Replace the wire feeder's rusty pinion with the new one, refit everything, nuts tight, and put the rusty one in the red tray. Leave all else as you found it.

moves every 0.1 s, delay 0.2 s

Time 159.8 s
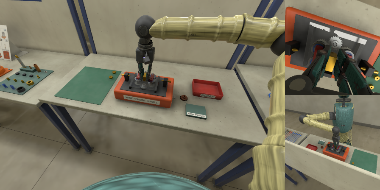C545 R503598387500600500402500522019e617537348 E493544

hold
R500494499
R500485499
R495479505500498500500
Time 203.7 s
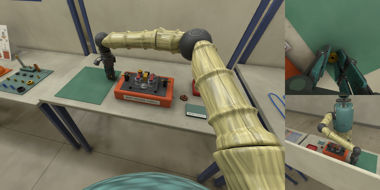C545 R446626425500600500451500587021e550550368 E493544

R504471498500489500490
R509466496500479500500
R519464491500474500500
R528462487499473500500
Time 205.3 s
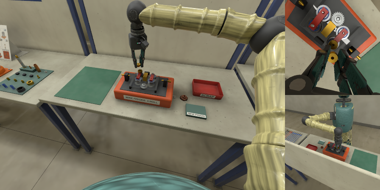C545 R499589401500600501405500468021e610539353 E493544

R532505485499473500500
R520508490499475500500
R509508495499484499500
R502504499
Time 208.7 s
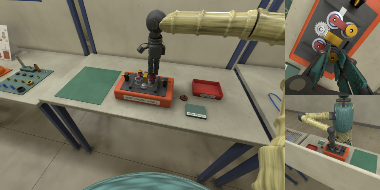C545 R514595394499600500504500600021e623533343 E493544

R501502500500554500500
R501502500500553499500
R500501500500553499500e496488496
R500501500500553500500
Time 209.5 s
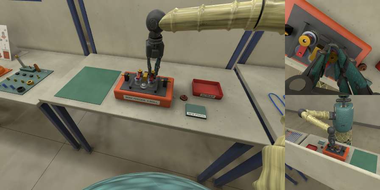C545 R514595394499600500600501495021e620521339 E493544

R500501500500553500500e494485495
R500501500500553500500
R500501500500553500500
R500501500500552500500
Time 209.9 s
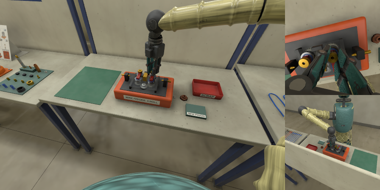C545 R514595394500600500566501425021e618514336 E493544

R500501500500539500500
R500501500500520500511
R500501500500492500500
R500500500500465500500e508516506
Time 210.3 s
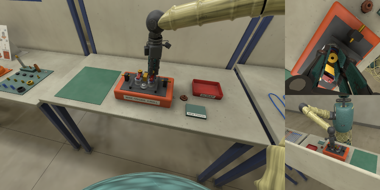C545 R514595394500600500508500400021e614507333 E493544

R500499500500451500500
R500500500500447500500
R499500500500447499500
R499500499500447499500e507519508
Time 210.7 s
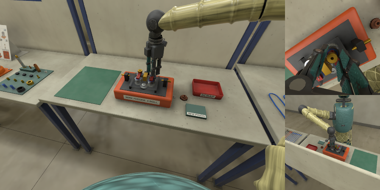C545 R514595394499600500556500417032e616511335 E493544

R500499500500447500500
R501500500500447500500
R500500500500447500500
R498500500500447500500
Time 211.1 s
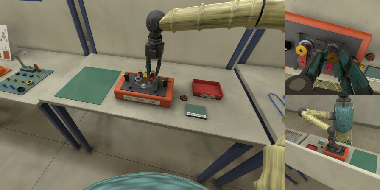C545 R514595394500600500598500482032e619519338 E493544

R499500500500447500500e505517506
R500500500500447500500
R500501499500447500500
R499500499500447500500
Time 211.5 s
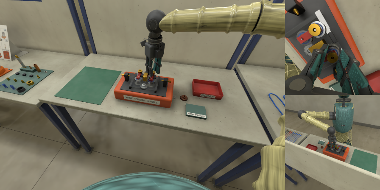C545 R514595394500600500581500558032e622525340 E493544

R499499500500447500500e503514504
R500500500500447499500
R500501500500447499500
R500500500500447500500
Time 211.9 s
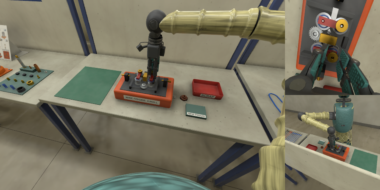C545 R514595394500600500515500599032e623531342 E493544

R500500500500447500500e503514504
R500499500500447500500
R499500499500447499500
R499500499500447499500
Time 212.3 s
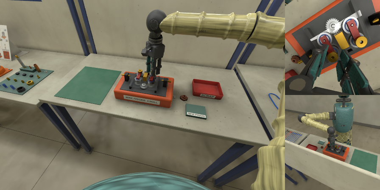C545 R514595394500600500440499580032e624536343 E493544

R499500500500447500500e501513504
R500500500500447500500
R500500500500447500500
R499500500500448500500
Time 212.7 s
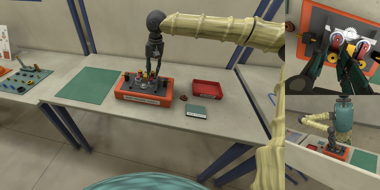C545 R514595394500600500401500513032e625541345 E493544

R499499500500449499500e500510503
R500500500500456499483
R500500500500473500500
R499500499500488500500
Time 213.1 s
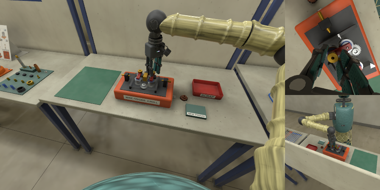C545 R514595394500600500419500441032e625545346 E493544

hold
hold
hold
R500500500500500500490
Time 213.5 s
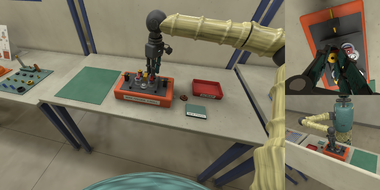C545 R514595394500600500431500428021e625546346 E493544

hold
hold
R500500500500521500500
R500500500500542500500
R500500500500551500500e500493498
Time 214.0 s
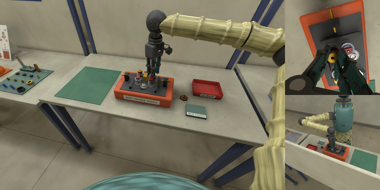C545 R514595394499600500431500427021e625546346 E493544

R500500500500553500500
R500500500500553500500
R500500500500553500500
R500500500500553500500e499490497
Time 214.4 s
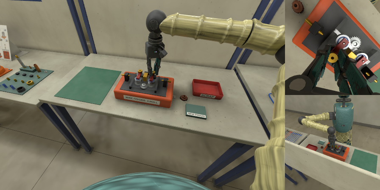C545 R514595394500600500401500489021e625543345 E493544

R500500500500553500500
R500500500500553500500
R500500500500553500500e499491497
R500500500500553500500
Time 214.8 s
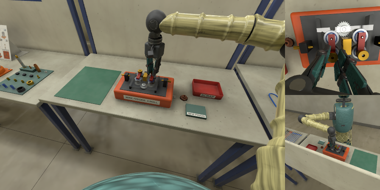C545 R514595394500600500422500563021e624538344 E493544

R501500500500554500500
R501499500500554500500
R500499500500553500500e500490496
R500499500500553500500
